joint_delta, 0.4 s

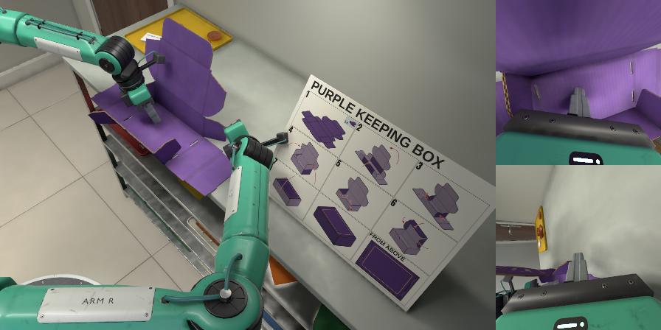R joints 86 45 -101 88 -60 24 -149, 732 -144 41, 43 71 -56, 2 -62 -78, 0. L joints 84 34 -90 97 83 -69 45, 631 79 17, 17 -27 -95, -34 -92 20, 0. Torso joints 533. Base. Camera 267 -668 802, 43 45 -78, 72 -69 0

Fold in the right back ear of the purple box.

R474435525445509488502500 L487497494493490514500500 B500500500
